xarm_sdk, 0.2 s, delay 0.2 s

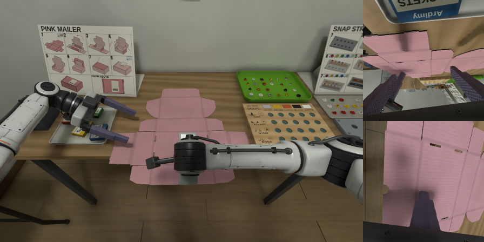R 437 -16 825, 47 0 -88, 88 0 47, 0. L 547 192 873, -3 -85 -53, 100 1 -7, 124. Base. Head 0 49. Camera 148 0 1350, 66 0 -75, 0 -100 0
right.set_servo_cartesian([436.8, -16.3, 824.8, 152.1, 0.0, 89.9])
right.set_gripper_position(0)
left.set_servo_cartesian([546.7, 191.7, 873.2, -171.9, 57.7, 97.2])
left.set_gripper_position(823)
base.move(0.0, 0.0, 0.0)
head.move(0.0, 48.8)

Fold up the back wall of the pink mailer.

right.set_servo_cartesian([436.7, -16.3, 824.8, 152.1, 0.0, 89.9])
right.set_gripper_position(3)
left.set_servo_cartesian([565.7, 176.2, 888.5, -172.0, 57.6, 97.3])
base.move(0.1, 0.0, 0.0)
